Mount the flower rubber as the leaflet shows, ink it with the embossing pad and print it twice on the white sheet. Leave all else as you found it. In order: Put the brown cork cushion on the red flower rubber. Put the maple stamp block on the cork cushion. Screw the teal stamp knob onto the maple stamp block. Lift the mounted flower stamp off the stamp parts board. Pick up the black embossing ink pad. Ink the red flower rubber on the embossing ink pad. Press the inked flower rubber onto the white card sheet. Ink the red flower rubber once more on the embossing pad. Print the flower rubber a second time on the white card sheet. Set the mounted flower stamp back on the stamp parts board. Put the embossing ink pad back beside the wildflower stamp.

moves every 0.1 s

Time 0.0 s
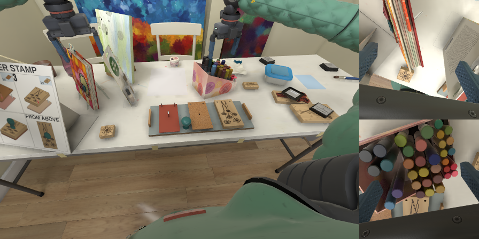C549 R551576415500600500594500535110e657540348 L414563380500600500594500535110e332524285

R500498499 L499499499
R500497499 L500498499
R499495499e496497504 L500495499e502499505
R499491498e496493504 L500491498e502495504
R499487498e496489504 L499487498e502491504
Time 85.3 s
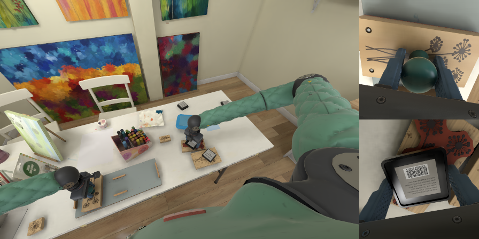C549 R524703373500600500575500434075e633586365 L388700298500600500523500403038e312581220

R500499499500500500490
R500499499500500500490
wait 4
R501488499e500493502 L500495498
R500477500499501500500e502488502 L500484499
R498468501497505498500e498486505 L503470503498497499500
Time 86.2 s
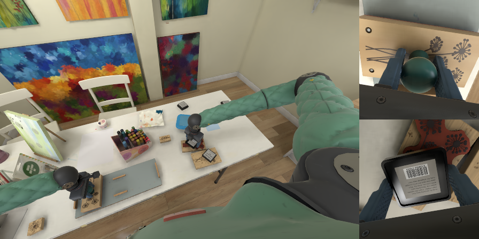C549 R524699372500600499575500434075e635583364 L388698298500600500523500403038e312580219

R496466501495510495500 L506460507495494499500
R494469503493513493500 L510460512491490498500
R493475504491515492500 L513462516489488496500
R493480504491515492500 L514466518488487495500
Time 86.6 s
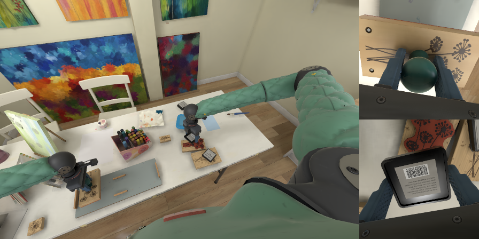C549 R522687374508599489561487422075e631579368 L392683303504599489535488407038e311577224

R493480503490515492500 L513466519488486495500e502495529
R492479502490515493500 L514465518488486494500e502493528
R492478503490516494500 L514465518489486494500e502494525
R492478502489516495500 L515465518490486493500e503495524
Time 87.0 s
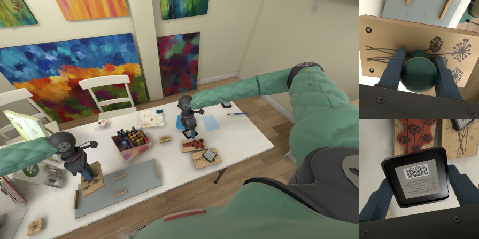C549 R518678375514595473540469414075e626577371 L397669310516595474551470420038e312574232

R491479502489516496500 L515465518490486492500
R490479503489515496500 L516466520490486492500
R490480503488515496500 L516469521490487492500
R489480504488516497500 L516470522491487491500
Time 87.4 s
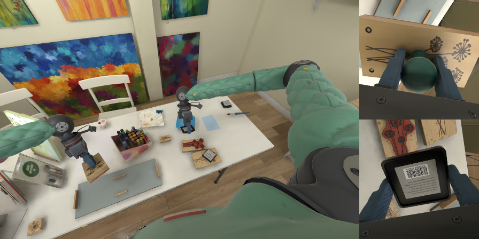C549 R514670377511588454518453414075e623576373 L403656318533588466561453437038e313572239

R488480504488516498500e491500505 L517471523492486490500
R487480504488516499500 L518472524492486490500
R487481505489515500500 L517474524493486490500
R487482505488516500500 L518475526493486489500e505504518
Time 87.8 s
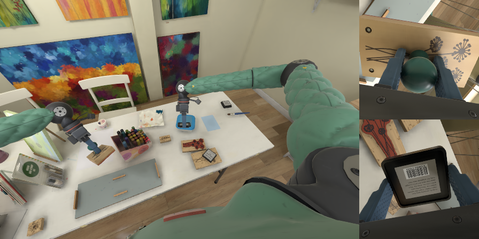C549 R508662378501579439498439421075e622576374 L410644328552578465564437456038e314572244

R486482505488516501500 L518478527494486489500e506505519
R485483506488516502500 L519479529494486488500e506507519
R484484507488516502500 L519481529495486488500
R483483508488516503500 L520483530495486488500
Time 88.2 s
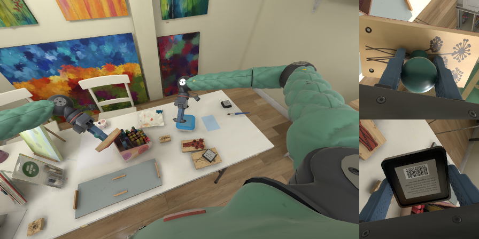C549 R502655381484567428482426435075e622578373 L418636340570565470560424475038e316574249

R483483508489516504500 L520483532496486488500
R483484508489516504500 L520486533497486487500
R482485508489516505500 L520487534498486487500e510517519
R481485510489516506500 L521489535498486487500e510518518
